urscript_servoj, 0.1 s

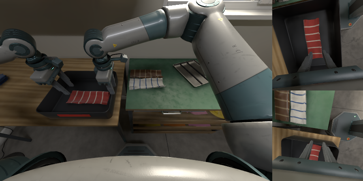R joints 106 -1 -96 106 -81 81 16, 454 135 155, 9 0 -100, -100 0 -9, 42. L joints 105 74 -96 130 95 -91 -34, 452 384 154, 8 1 -100, -100 0 -8, 45. Torso joints 636. Base. Head 0 52. Camera 130 4 554, 61 0 -79, 0 -100 0
servoj([1.8440, -0.0186, -1.6697, 1.8466, -1.4208, 1.4197, 0.2754]) # right
rq_move(171) # right
servoj([1.8403, 1.2888, -1.6816, 2.2753, 1.6502, -1.5963, -0.5872]) # left
rq_move(165) # left
set_torso([0.636])
set_base([0.000, 0.000, 0.0000])
set_head([0.0010, 0.9079])

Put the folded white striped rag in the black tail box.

servoj([1.8423, 0.1358, -1.6777, 1.9305, -1.4207, 1.4290, 0.2041]) # right
servoj([1.8449, 1.1171, -1.6972, 2.2640, 1.6683, -1.5604, -0.4303]) # left
set_torso([0.635])
set_base([0.000, 0.000, 0.0006])
set_head([0.0038, 0.9071])
